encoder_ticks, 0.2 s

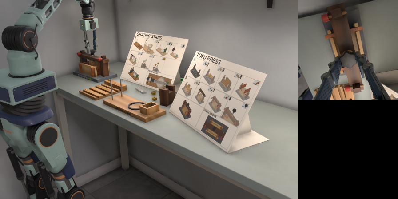R joints -13 55 17 57 -15 69 -53, 638 231 171, 0 0 -100, 99 -15 0, 39. Torso joints 453. Base. Camera -738 -1237 612, 74 56 -37, 59 -81 -5
1903,2678,2241,2701,1880,2833,1442,39,453,0,0,2048

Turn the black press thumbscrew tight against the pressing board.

1873,2672,2177,2702,1935,2826,1733,29,453,0,0,2048
